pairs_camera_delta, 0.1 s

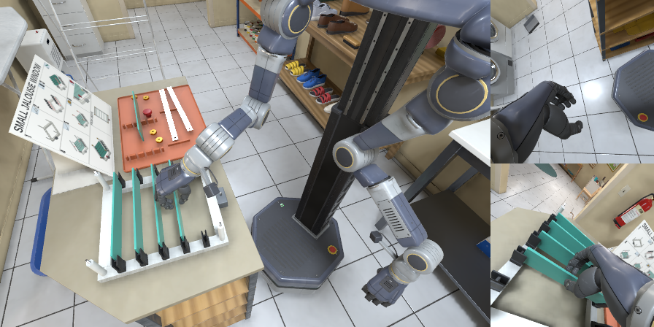R -193 107 683, -10 61 78, -96 15 -24, 14, tips 14 32 124, 24 61 125, 7 62 125, -9 40 64, -21 38 59. L 413 378 789, 30 37 88, 68 -73 7, 38, tips 15 -20 124, 21 -73 125, 4 -74 125, -12 -74 122, -28 -76 110. Base. Camera 1547, 1 -64 -77

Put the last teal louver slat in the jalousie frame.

R: position x=+0 y=-1 z=-1 grip=+1 thumb thumb_x=+0 thumb_y=-1 thumb_z=+0 index index_x=+0 index_y=+0 index_z=+0 middle middle_x=+0 middle_y=+1 middle_z=+0 ring ring_x=+0 ring_y=+0 ring_z=+1 little little_x=+0 little_y=+1 little_z=+1 | L: position x=+0 y=+0 z=+0 grip=+1 thumb thumb_x=+0 thumb_y=+0 thumb_z=+0 index index_x=+0 index_y=+0 index_z=+1 middle middle_x=+0 middle_y=+0 middle_z=+0 ring ring_x=+0 ring_y=+0 ring_z=+0 little little_x=+0 little_y=+0 little_z=+0 | base forward=+0 left=+0 turn_left=+0.0
